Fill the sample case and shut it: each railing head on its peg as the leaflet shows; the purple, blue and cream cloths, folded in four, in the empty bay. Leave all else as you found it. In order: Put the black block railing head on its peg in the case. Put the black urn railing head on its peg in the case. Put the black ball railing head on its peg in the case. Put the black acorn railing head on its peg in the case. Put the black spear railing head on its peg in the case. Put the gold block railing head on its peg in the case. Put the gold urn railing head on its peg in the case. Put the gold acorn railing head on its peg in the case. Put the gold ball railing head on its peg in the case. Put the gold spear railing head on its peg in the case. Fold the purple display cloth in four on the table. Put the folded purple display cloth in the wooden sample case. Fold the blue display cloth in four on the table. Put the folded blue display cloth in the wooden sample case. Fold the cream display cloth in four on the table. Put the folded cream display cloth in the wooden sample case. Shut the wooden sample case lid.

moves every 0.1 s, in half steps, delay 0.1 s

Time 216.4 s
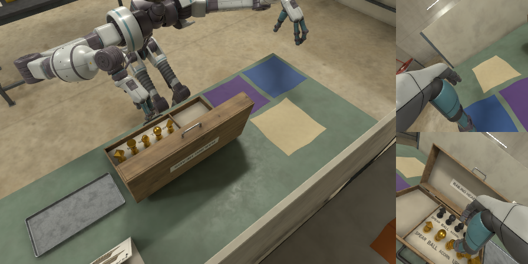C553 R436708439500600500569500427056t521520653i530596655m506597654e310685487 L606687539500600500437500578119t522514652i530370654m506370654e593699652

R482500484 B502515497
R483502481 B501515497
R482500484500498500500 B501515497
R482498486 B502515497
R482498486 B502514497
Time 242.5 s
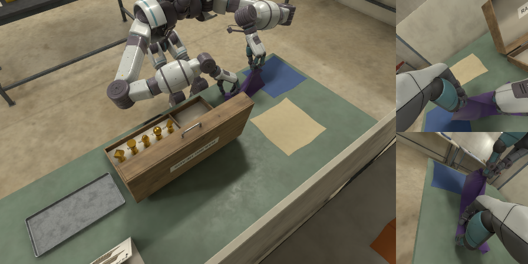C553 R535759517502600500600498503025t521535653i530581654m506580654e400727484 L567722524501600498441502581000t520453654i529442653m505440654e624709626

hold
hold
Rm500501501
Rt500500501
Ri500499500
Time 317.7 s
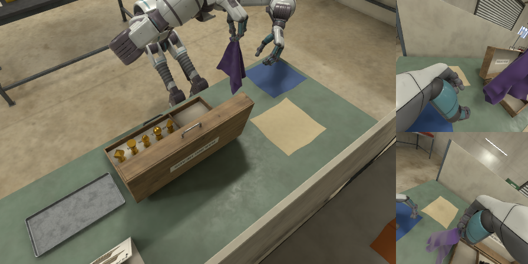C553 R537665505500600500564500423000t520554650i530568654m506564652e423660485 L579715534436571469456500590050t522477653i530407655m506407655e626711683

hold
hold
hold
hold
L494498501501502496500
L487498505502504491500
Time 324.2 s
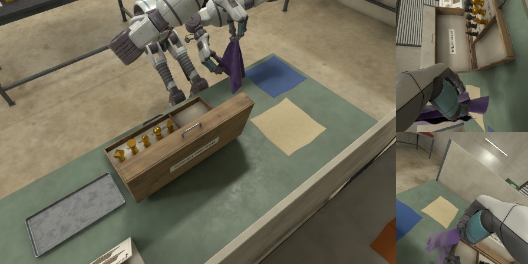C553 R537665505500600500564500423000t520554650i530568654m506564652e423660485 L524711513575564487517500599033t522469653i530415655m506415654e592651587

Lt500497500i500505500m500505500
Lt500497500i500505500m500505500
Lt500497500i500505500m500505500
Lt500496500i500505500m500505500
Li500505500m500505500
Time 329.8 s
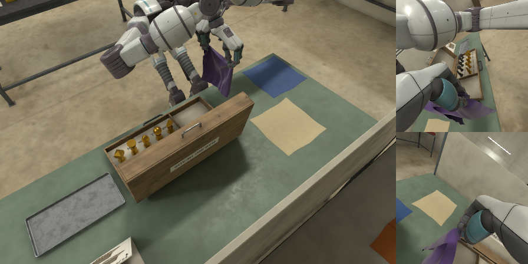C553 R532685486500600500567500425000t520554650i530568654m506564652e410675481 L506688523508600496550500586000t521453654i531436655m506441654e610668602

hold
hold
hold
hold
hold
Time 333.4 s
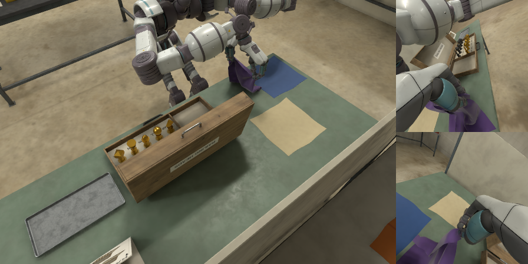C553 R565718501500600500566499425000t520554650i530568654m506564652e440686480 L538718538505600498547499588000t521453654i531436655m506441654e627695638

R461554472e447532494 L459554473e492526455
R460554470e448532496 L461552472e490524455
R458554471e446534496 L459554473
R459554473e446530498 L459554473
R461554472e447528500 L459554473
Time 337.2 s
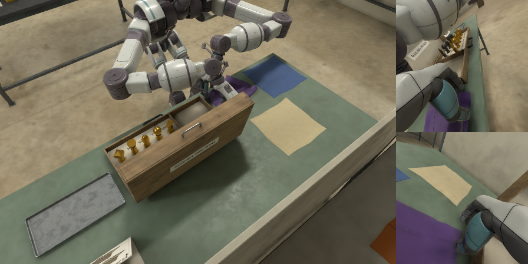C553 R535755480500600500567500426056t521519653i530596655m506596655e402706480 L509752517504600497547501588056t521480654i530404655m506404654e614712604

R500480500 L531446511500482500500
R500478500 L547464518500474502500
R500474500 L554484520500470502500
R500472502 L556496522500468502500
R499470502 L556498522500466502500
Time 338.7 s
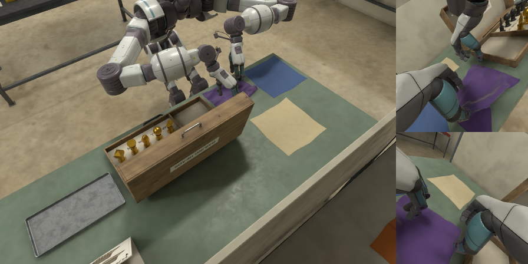C553 R530742491500600500577500436056t521519653i530596655m506596655e397700481 L547740531500600499470501595056t521480654i530404655m506404654e626705632

R492508520502492500500 L538512505501468498500
R491508516502492500500 L536512504500470498500
R493506514500494500500 L531514501500474500500
R494504512500494500500 L527512500502476500500
R498504509 L519508502501482498500
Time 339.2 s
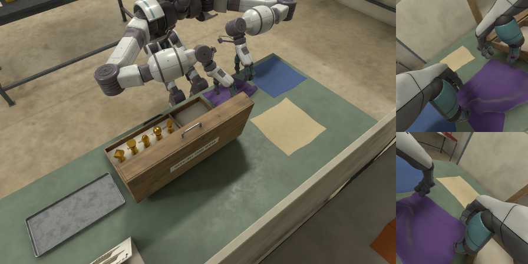C553 R528744496500600500581499442056t521519653i530596655m506596655e394701482 L557743533499600499444500583056t521480654i530404655m506404654e626705634

R497504505 L511504502500490498500
R499502502500498502500
L502500500500498500500
R500500500500500500500
R500500500 L500500500
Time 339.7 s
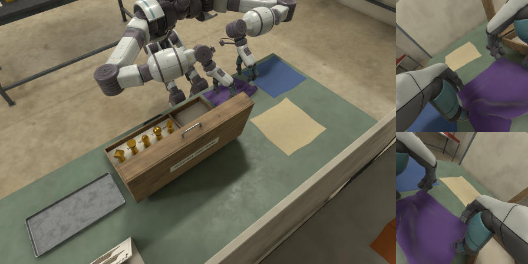C553 R527744497500600500583500444056t521519653i530596655m506596655e393701482 L560744533500600500436500577056t521480654i530404655m506404654e626706633

hold
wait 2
R500506500500502500500t500502500i500499500m500499500 L500506500500498500500t500499500
R498512499500506500500t500506500i500497500m500498500 L502512500500494500500t500494499i500503500m500501500
R495520497500512500500t500502500i500499500e502502500 L502518500500490500500t500498500i500501500
R495524497500516500500t500503500i500498500e502504500 L502524500500488500500t500497500i500502500e497506488
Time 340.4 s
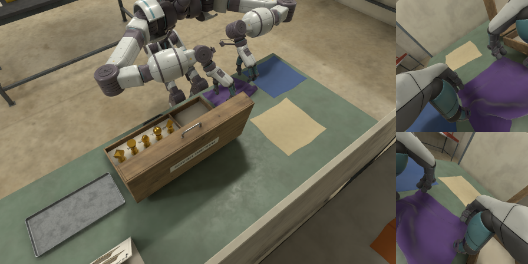C553 R527746497500600500582500442054t521521653i530595655m506596655e393702482 L560746533500600500434500575055t521479653i530404655m506404654e626707633

R495528497500516500500t500499500e504508499 L502528500500488498500t500502500m500501500
R496528499500514500500t500499500 L501528498500488498500
R496526499500510500500 L500526500500492500500
R496526499500508500500 L500526500500494500500
R498524499i500501500 L500522500
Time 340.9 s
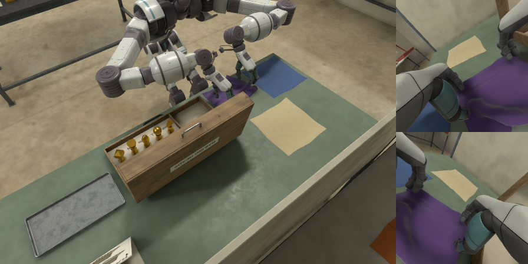C553 R526753497500600500574500432051t521522653i530594655m506594655e394704482 L560753533500600499427500568053t521478653i530406655m506405654e625710630

R500520500 L500520500
R500516500 L500516500
R500516500 L500514500
R500514500 L500512500
R500512500 L500512500
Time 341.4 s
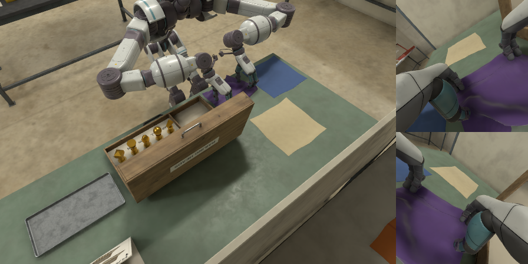C553 R525758497500600500572500431052t521522653i530594655m506594655e394707482 L560758533500600499426501567053t521479653i530406655m506405654e624713630

R500508500 L500510500
R500510500
Rt500499500 L502510500
hold
Lm500501501
hold
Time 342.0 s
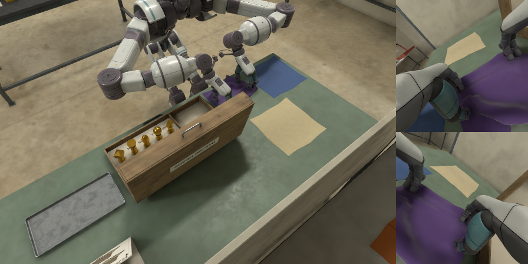C553 R525759497500600500572500431051t521522653i530594655m506594655e394708482 L560759533500600499426501567052t521479653i530406655m506406654e624713630

Rt501501500i500498500m500498500 Lt500499500i500501500
Rt500504500i500495500m500495500 Lt500495500i500505500m500504500
Rt500508500i500491500m500491500 Lt500491500i500508500m500507500
Rt500511500i500489500m500489500 Lt500488500i500511500m500510500
Rt501511500i500493500m500495500 Lt500489500i500505500m500510500
Rt501509500i500495500m500495500 Lt500492500i500505500m500505500
Rt501503500i500496500m500497500 Lt500497500i500504500m500504500
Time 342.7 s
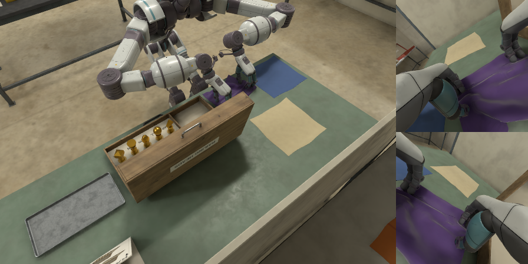C553 R525759497500600500572500431033t521530653i530584655m506584654e394708482 L560758533500600499426501567033t521469653i530416655m506416654e624713630

Rt501504500 Lt500497500
Rt501505499i500496499 Lt501492498i500505498m500503499
Rt502515496i500491497m500496498 Lt502482495i500511497m500506498
Rt502523494i500486496m500493498 Lt502479494i500513496m500507498
Rt502516496i500490497m500494498 Lt502486496i500508498m500505499
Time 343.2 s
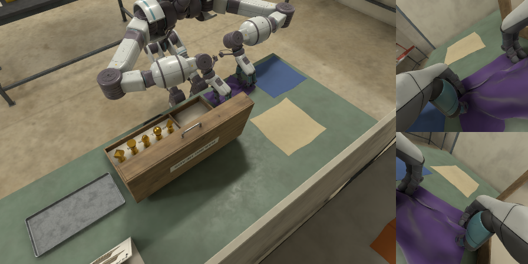C553 R525759497500600500572500431022t521536652i530578654m506580654e394708482 L560759533500600499426500567018t521461652i530424653m506421653e624714630

Rt500506499i500496499m500497500 Lt500496499i500503499
Rt500498501i500500501 Lt500502501i500499501m500499501
Rt499496502i500502501m500501501 Lt499505502i500498501
Rt499494502i500502501m500501501 Lt499506503i500497502m500499502
Rt499494502i500503501m500501501 Lt499506503i500496502m500499502
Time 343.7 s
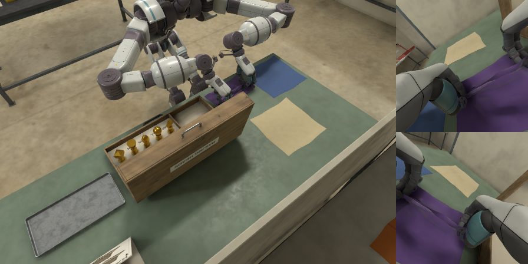C553 R526760497500600500572500431003t523548650i530570652m506574652e394708482 L560759533501600499426501567004t523452650i530429652m506426652e624714630

Rt499493502 Lt500505502
Ri500503501m500501501 Lt500504501i500498501
R500506498t500494502m500501501 Lm500500501
Rt500494502i500502501 Lt500504501
Ri500502501
Lm500499501
Rt500501500i500498500m500499500 Lt500498500i500502500m500501500
R500506500t501509498i500492498m500496499 L500506500t501489497i500507498m500503499
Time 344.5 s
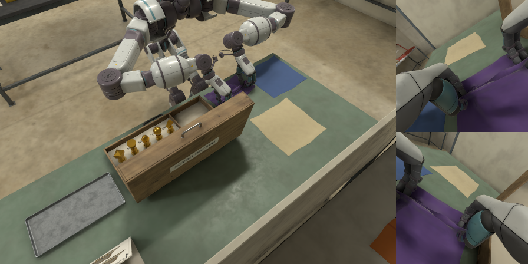C553 R526759497500600500572500431010t522544652i530574654m506575654e394708482 L560759533501600499426501567010t522457652i529427654m506427654e624714630

Rt502518494i499486496m500493498 Lt502481494i500513496m500506498
Rt502519493i499487495m500493497 Lt502480492i500513495m500507497
R500504498t502516494i499489496m500494498
Rt502516494 Lt502483494i500512496
Ri500488496 Lm500505499
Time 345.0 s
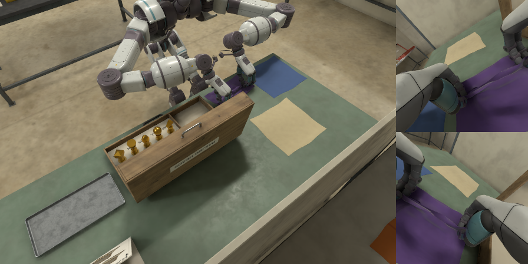C553 R526760497500600500572500431000t522550650i529568653m506568651e394708482 L560759533500600499426501567000t523451651i530431653m506431652e624714630

Rt502517494m501497500 L500504500
Ri500487495 Lt501482493i499513495m500506498
Rt502518493i500486495m500496499 Lt501481493i499514495
hold
Lm501505498
Rt502519493 Lt501480492m501506498
Rm501497499
Ri499486494 Li499514494
Ri499485494m500496499 Lt501479492
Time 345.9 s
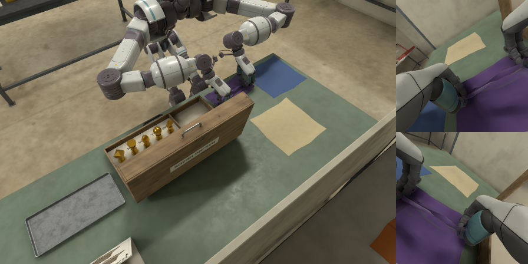C553 R525759497500600500572500431000t522550651i530568654m506565652e394708482 L560759533501600499426501567000t523451652i531432654m506433653e624714630

R502502500t502519492 L500502500
R502496500 L500496500
R500486500t502520492i498484494 L500488498i499515494
R500474502e503482497 L500476498502502500500m500506497e501480496
R499466504498502500500e503478497 L500466498500504500500e504474499
R499460506m501496499e505478497 L500460498500506500500
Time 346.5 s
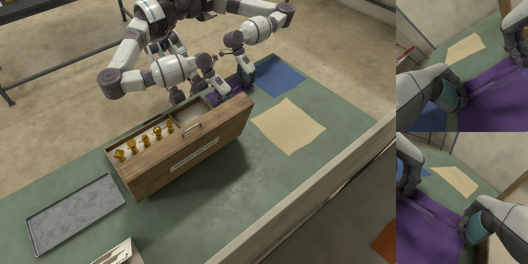C553 R526757497500600500572500431000t522550651i529568654m506564652e394707482 L560756533500600500426501568000t523451652i531431654m506433653e624712630

R497456507500502500500t503521492e506480499 L501458498500506500500
R496456507500504500500i500484493e500478498 L503454497500508502500
R494456508500504500500 L504456499500510502500
R494456510500504500500m500496498 L504454499500512500500
R494456510500504500500 L502456500500512500500
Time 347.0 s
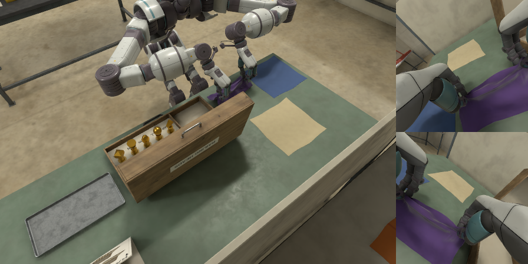C553 R525745498500600499570499429000t522550652i530568654m506564653e395701482 L561745532500600500431500573000t523451652i531431654m506434653e625705631

R494456508500504502500 L501456498500512500500
R494456508502504501500 L503456497500510500500
R494456510500506500500i499483494e506472499 L503456497500510500500
R494458510500506500500 L503456497500510500500e501476506
R494456510i499483493 L502456500500510500500e502472508
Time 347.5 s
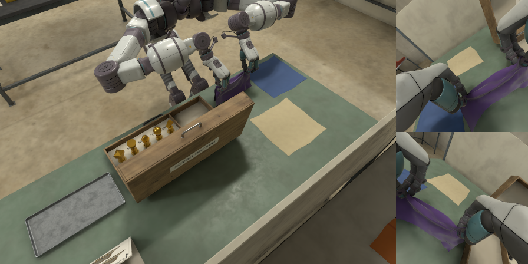C553 R523733501501600500567499426000t522550652i530568654m506564653e396695481 L561733532500600500439500579000t523451652i531431654m506434653e626700633

R496460509500502502500t503523491i500483493m501496498 L502460500500510502500
R496466507500504502500 L503466497500510500500
R497474505 L503474497500506500500
R497482503500502500500m500495498 L501482498500504500500
R499490502 L500490500
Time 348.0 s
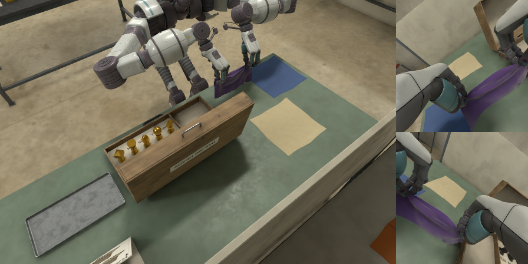C553 R521723503500600500565500424000t522550652i530567655m506564653e398690481 L562723531500600500446500584000t523450652i531431654m506434653e626695635

hold
L500500500
hold
hold
hold
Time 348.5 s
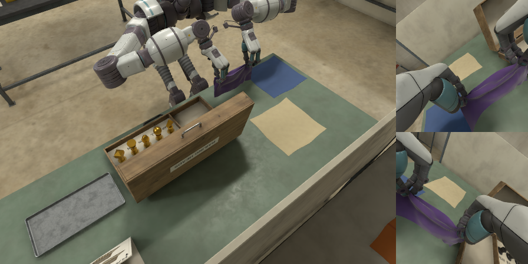C553 R521722503500600500564500423000t522550652i530567655m506563653e398689481 L562721531500600500447500585000t523450652i531431654m506434653e626694635

hold
hold
hold
hold
hold
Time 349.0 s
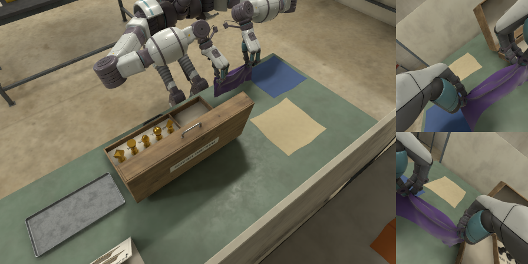C553 R521722503500600500564500423000t522550652i530567655m506563653e398689481 L562721531500600500447500585000t523450652i531431654m506434653e626694635

hold
hold
hold
R501506498 L501506498
R503512495 L503512495
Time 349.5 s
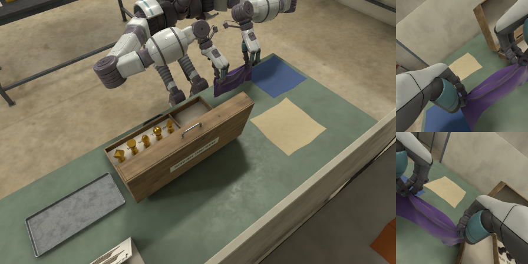C553 R521722503500600500564500423000t522550652i530567655m506563653e398689481 L562721531500600500447500585000t523450652i531431654m506434653e626694635

R506520490 L504520493
R507524488 L508526490
R511530485 L511532485
R514534480 L512534483e500514502
R515536478i499482493 L514536480e500512502
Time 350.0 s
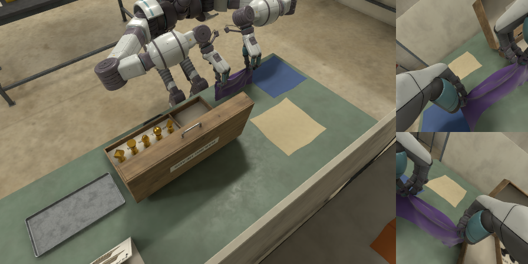C553 R523727501500600500564500423000t522550652i530567655m506563653e398692481 L564727529500600500447500585000t523450652i531431654m506434653e626698635

R515534478 L515534478
R515534478 L517534477
R517532476e506512499 L517532476
R517532476e506510499 L517532476
R517532476e506512499 L517532476
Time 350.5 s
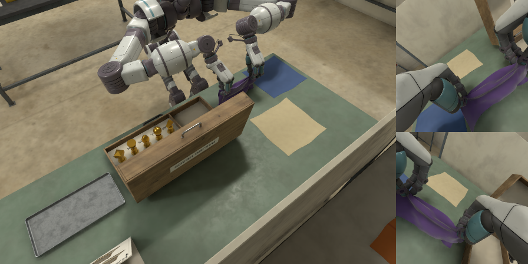C553 R527737495500600500564500423000t522549652i531566655m506563653e400697481 L568736523500600500447500585000t523450652i531431654m506434653e626702634

R517532477 L517530476
R517532477 L517532476
R517532476 L517534476
R517532476 L517532477
R517532476 L517530476
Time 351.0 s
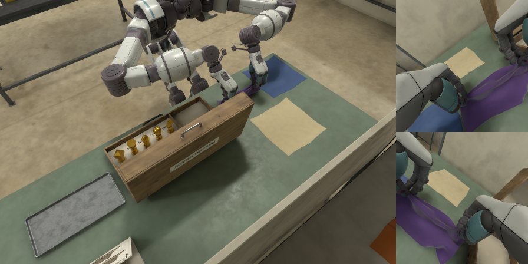C553 R532746488500600500564500423000t522549652i531566655m506563653e402701480 L573745516500600500447500585000t523450652i531431654m506434653e626707632

R517530476 L517532476
R515530476 L517530476e499510496
R517528476 L517526476
R515524478e512506499 L515522478
R514518480e506502499 L514520480
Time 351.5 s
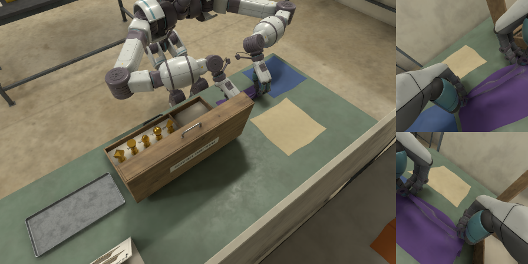C553 R537754482500600500564500423000t522549652i531566655m506563653e405705480 L578753510500600500447500585000t523450652i531431654m506434653e625710630

R512512483 L512516483
R509512486 L509512486
R507510488 L508508490
R504506493 L506504492
R503502497
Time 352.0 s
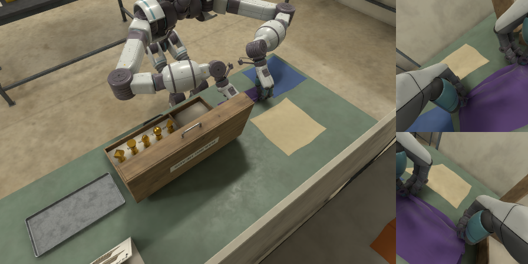C553 R540758477500600500564500423000t522549652i531566655m506563653e408706480 L581757506500600500447500585000t523450652i531431654m506434653e624712628

L500500500
hold
hold
R501500498 L501500498
Rt501515494i498490495m500500499 L503500495t500487495i498509496m500501499
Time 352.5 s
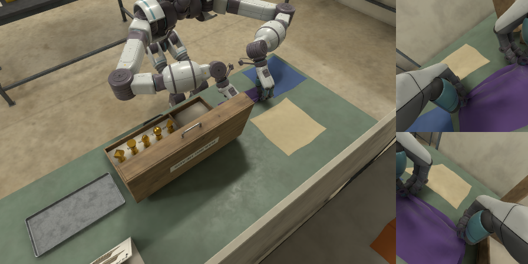C553 R540758477500600500564500423000t522549652i531566655m506563653e408707480 L581757505500600500447500585000t523450652i531431654m506434653e624713628

R505500495t500500499i499504499m500509501 L504500493t499502499i499498499m500493500
R506500490t499489501i499514501m500513501 L506500492t498512501i499491500m500488501
R508500490t500486502i500512500m500515502 L508500490t499514502i500490501m500488501
R508500490t500487501i500510500 L507502488t499512502i500491501
R509500488t500494500i500503499 L507500488t500505501i500497501m500497501
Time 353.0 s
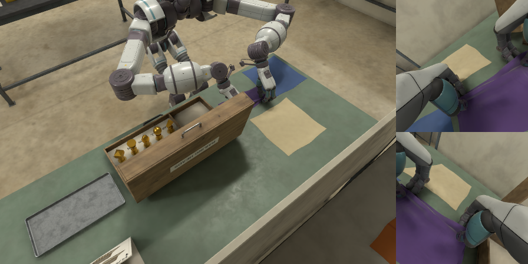C553 R542758475500600500564500423018t521540653i530578655m506577654e409707480 L583757503500600500447500585019t521461653i530422654m506422654e624713627

R507500486t500499500m500501500 L507500488t500501500
R506500488i500499500 L508500490m500501500
R506500492 L506500492t500499500
R505500495 L504500493
R503500495 L503500495
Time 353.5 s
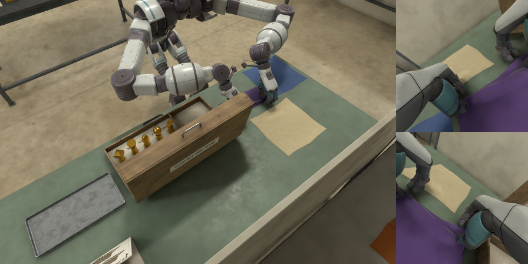C553 R544758472500600500564500423022t521537653i530579654m506580655e411707479 L585757500500600500447500585023t521464653i530421655m505421654e623713626

hold
hold
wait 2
R500488500t500498500i500502500m500501500 L500496500t500502500i500498500m500498500
R500474500t500495500i500505500m500505500e500482498 L500492500t500505500i500495500m500495500e502486501
R501458504500496500500t500491500i500509500m500508500e498474499 L500486500t500509500i500491500m500491500e502486500
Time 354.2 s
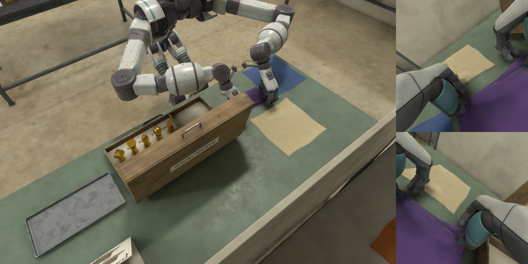C553 R544756472500600500564500423024t521536653i530580654m506580655e411707479 L585757500500600500447500585024t521464653i530420655m505420654e623713626

R500450508500490500500t500490500i500510500m500510500 L500482500t500508500i500492500m500492500
R502454516500480500500 L500480500
R501466522500470500500 L500476500
R502476526500466500500t500498500 L500472502
R502482526500466500500 L500470508t500501500
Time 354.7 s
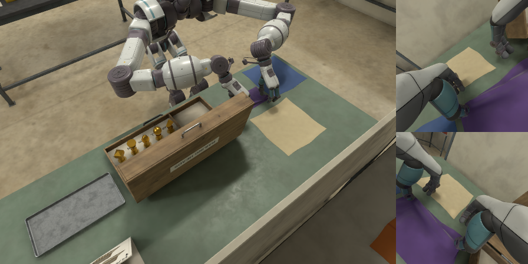C553 R544745475500600499577499436045t521526653i530591654m506591655e409702479 L585751500500600500447500585041t521473653i530411655m505411654e623710625

R502486528500466500500e486492501 L502470516
R502488528502466500500 L503472524
R502488526502466500500 L505476532500498500500
R502488526500466500500 L508480535e509484531
R502490526500466502500 L506484536500498502500
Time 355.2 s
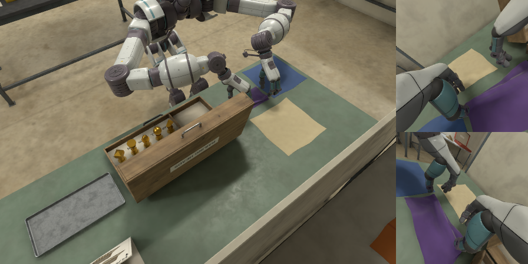C553 R545742483500600499593499463045t521525653i530591654m506591655e406701480 L586744506500600500446501584042t521473653i530411655m505411654e625707629

R504488526502464501500 L507484537502496501500
R504490526502464500500 L505488538
R503490524500466500500 L507488537500498500500
R501490522500468500500e504498499 L505486538500498500500
R503490522502466500500e506498499 L507486537
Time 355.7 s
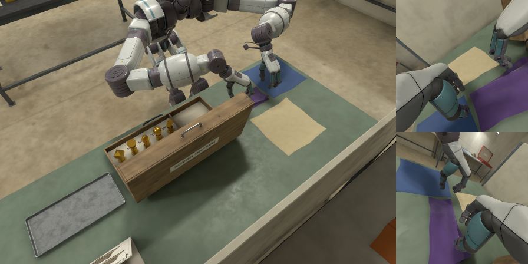C553 R546739490500600499600500495046t521525653i530591654m506591655e407701479 L587740516500600500444500583042t521473653i530411655m505411654e627705638

R503492520502466500500 L504486536500498500500
R502496518500466502500 L504486536
R502496516500466502500 L506488534502498500500
R504498516500466502500 L507490531
R503500512500466500500 L504490526500498500500e501488522
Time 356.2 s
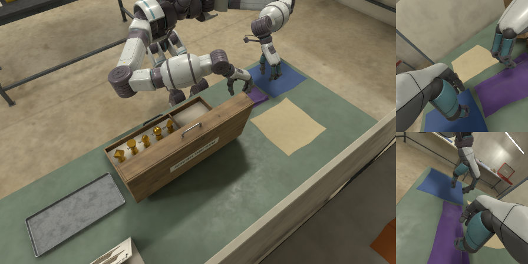C553 R546737495500600499596500527046t521525653i530591654m506591655e410702479 L588737526500600500443500582042t521473653i530411655m505411654e628703647

R502500510500466500500 L503492522500498502500
R502500510500470502500 L502492518
R502502508500476502500 L502496516
R503502503500482502500 L503496512500498500500
R501500504502488500500 L502496508
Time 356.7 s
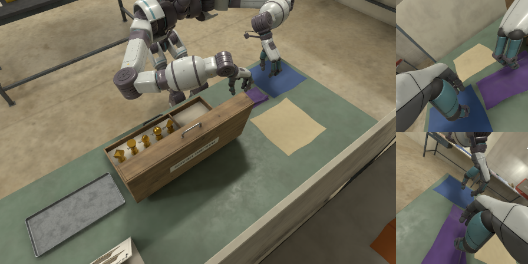C553 R547737498500600499585500552046t521525653i530591654m506591655e416705479 L589735531500600500442500581042t521473653i530411655m505411654e629702652

hold
hold
hold
L500500500
R502502500
R504506501
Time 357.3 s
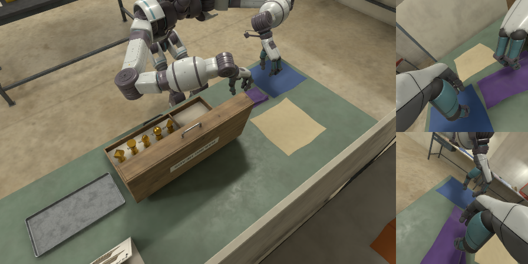C553 R547737498501600500583499556046t521525653i530591654m506591655e417706479 L589734532500600500441500581042t521473653i530411655m505411654e629701653

R507514503
R511522504e510502500
R517530502
R521532503
R522536505
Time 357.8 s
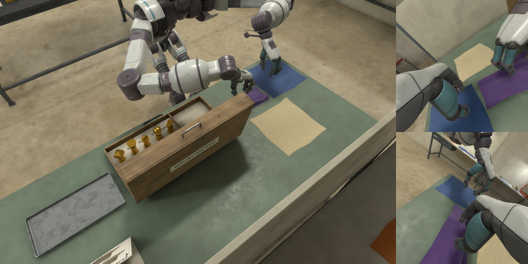C553 R550742499500600500583500555046t521525653i530591654m506591655e419707479 L589734532500600500441500581042t521473653i530411655m505411654e629701653

R520536506
R517534502
R513532501
R511530502
R507528503e506508501
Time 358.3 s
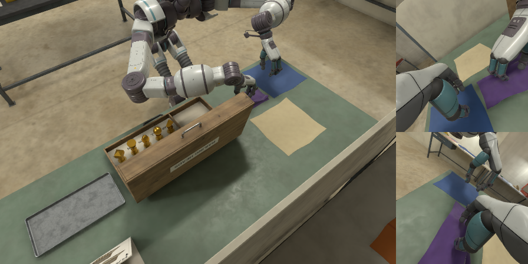C553 R554752500500600500583500555046t521525653i530591654m506591655e423712479 L589734532500600500441500581042t521473653i530411655m505411654e629701653

R504526501e502504500
R502522501
R500520500
R500516500
R500514500
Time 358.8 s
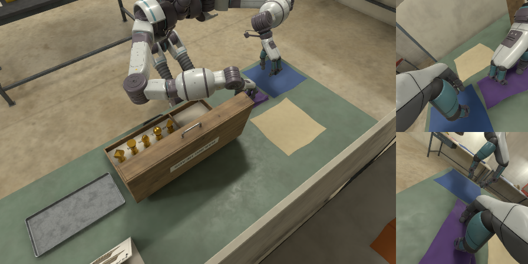C553 R555758500500600500583500555046t521525653i530591654m506591655e424714479 L589734532500600500441500581042t521473653i530411655m505411654e629702653

R500512500
R500510500
hold
hold
Rt500502500i500499500m500498500
Rt500506500i500496500m500495500
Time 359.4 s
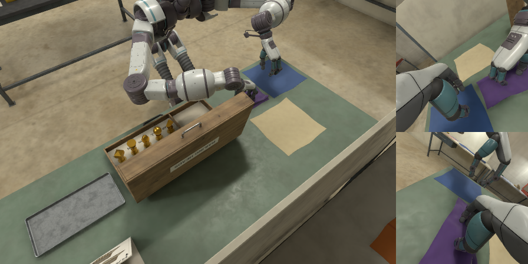C553 R555759500500600500583500555046t521525653i530591654m506591654e424715480 L589734532500600500441500581042t521473653i530411655m505411654e629702653

Rt500509500i500492500m500491500
Rt500512500i500490500m500489500
R500510500t501507500i500494500m500495500
Rt501505500i500496500m500496500
Rt501505500i500497500
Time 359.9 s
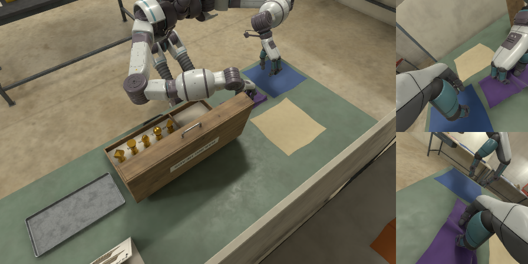C553 R555759500500600499583500555027t521533654i530581654m506580655e424715479 L589734532500600500441500581042t521473653i530411655m505411654e629702653

Rt501509498i500495499m500496499
Rt502519495i500488497m500493498
Rt503522493i500486496m500491497
Rt502513496i500491497m500494498
Rt501503500i500497500m500498500
